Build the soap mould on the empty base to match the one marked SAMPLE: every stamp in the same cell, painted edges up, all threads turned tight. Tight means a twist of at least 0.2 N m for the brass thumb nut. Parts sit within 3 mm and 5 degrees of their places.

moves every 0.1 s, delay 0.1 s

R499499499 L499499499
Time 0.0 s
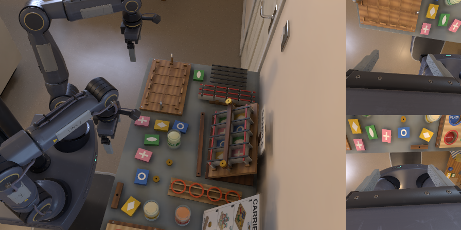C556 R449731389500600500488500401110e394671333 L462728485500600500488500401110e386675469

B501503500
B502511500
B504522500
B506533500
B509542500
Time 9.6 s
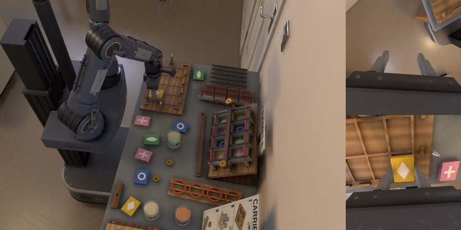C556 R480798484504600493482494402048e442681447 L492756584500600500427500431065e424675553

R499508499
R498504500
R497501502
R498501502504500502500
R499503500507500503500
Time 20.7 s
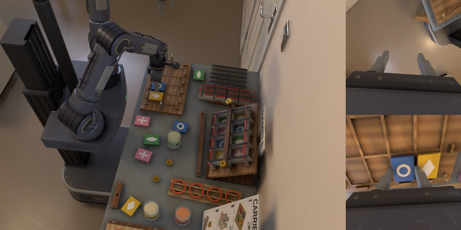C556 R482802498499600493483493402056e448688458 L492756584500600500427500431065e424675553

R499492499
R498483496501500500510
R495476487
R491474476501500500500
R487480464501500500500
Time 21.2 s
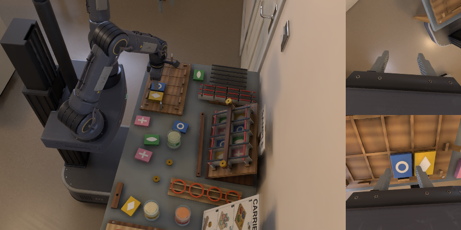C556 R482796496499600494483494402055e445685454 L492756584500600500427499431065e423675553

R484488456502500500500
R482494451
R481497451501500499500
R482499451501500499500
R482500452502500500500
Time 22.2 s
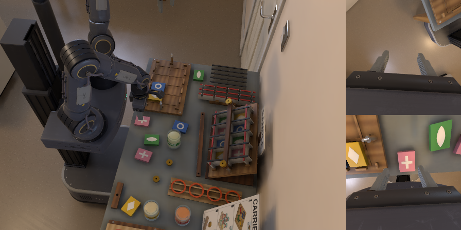C556 R466793453500600500483500401065e430673420 L492756584500600500427499431065e424675553

R499503497500500500500
hold
R499499500
R499501500
R499506500
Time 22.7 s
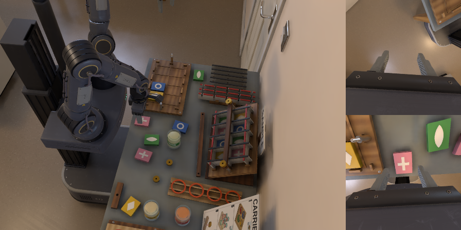C556 R465795452500600500483500401065e431673421 L492756584500600500427500431065e424675553

R499511499
R499517499
R499520499
R499518499
R499513499
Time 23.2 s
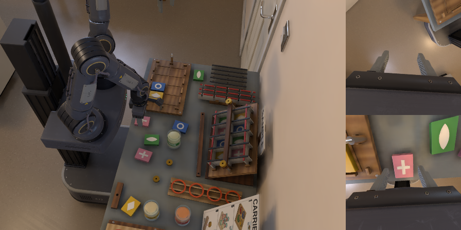C556 R465802452500600500483500401065e437675426 L492756584500600500427500431065e424675553

R499507499
R499503500
hold
hold
R499499499
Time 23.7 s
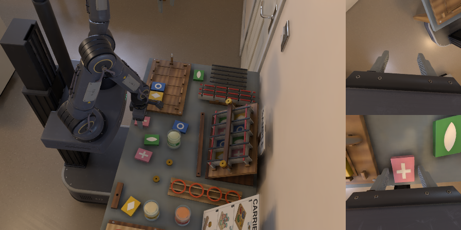C556 R465806452500600500483500401065e440677429 L492756584500600500427500431065e424675553

R499499499500500500460
R499499499500500500460
R499500499500500500460
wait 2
R499499500500500500460
R499499500500500500490
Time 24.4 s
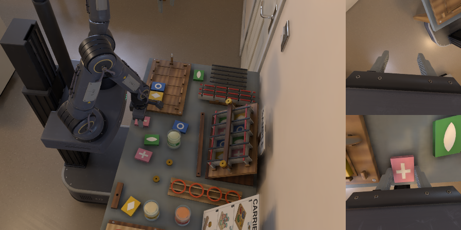C556 R465806452500600500483500401049e440677429 L492756584500600500427500431065e424675553

R499499500501500500490
R499500499501500500490
hold
hold
hold
hold
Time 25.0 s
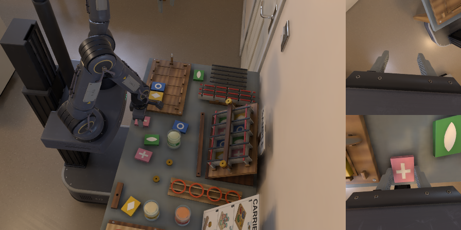C556 R465806452500600500483500401048e440677428 L492756584500600500427500431065e424675553

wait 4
R498490499
R499479501
R503469511499500499500
R507466523498500499500
R511472536498500499500
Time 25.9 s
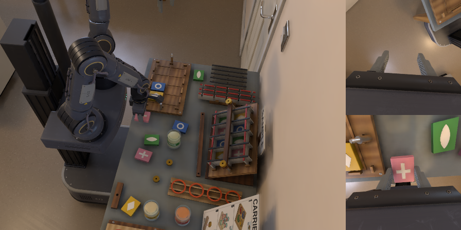C556 R466797455501600499483500401048e434674424 L492756584500600500427500431065e424675553

R514480545498500499500
R515489551
R516494553499500499500
R516497554499501499500
R517499554499501499500
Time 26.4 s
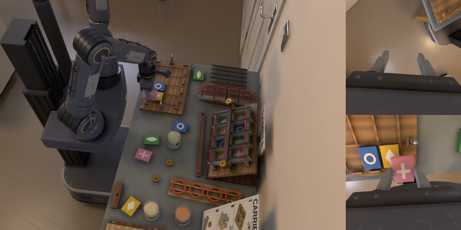C556 R474789480502600496483496402048e436676437 L492756584500600500427500431065e424675553

R516500552499500499500
R516500551499500499500
R515505548499500499500
R513511542499500499500
R508516526
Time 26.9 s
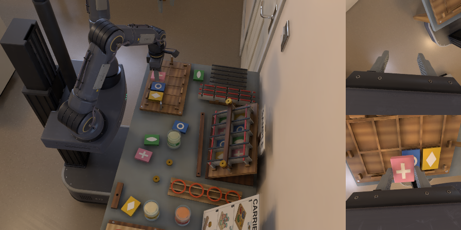C556 R483791507503600493482493402048e443685458 L492756584500600500427500431065e424675553

R503518510500500499500
R500512501
hold
R499500499
hold
R499500499
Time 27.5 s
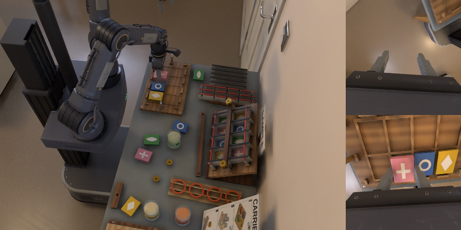C556 R485797512504600492482493402048e446691465 L492756584500600500427500431065e423675553

R499504499
R499509499
R500510499
R500508499
R498504501
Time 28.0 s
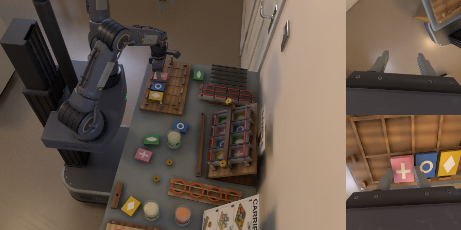C556 R485800512504600492482493402048e447693467 L492756584500600500427500431065e423675553

R497501502
R497501502501500502500
R499502500501500505500
hold
R499500500501500502500
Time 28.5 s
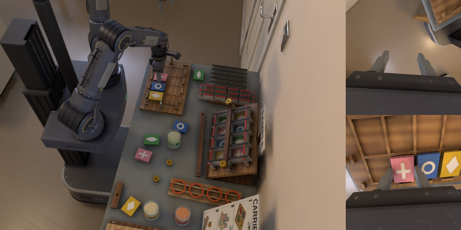C556 R485802512501600492482493402048e448694467 L492756584500600500427500431065e424675553

hold
hold
R498500500500500500510
R498500500500500500507
hold
hold
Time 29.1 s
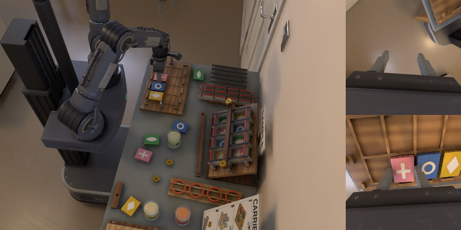C556 R485802512499600493482493402056e449694466 L492756584500600500427500431065e424675553

R499498499
R499490499
R499480496500501500510
R497471484501501500500
R495468470501502500500
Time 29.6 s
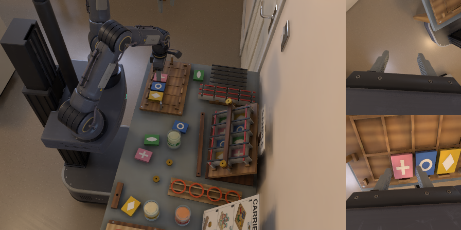C556 R485797511499600493482493402055e448693465 L492756584500600500427499431065e423675553

R493474456501502500500
R492484447501502500500
R491492443501503500500
R490496442
R490498443500502499500
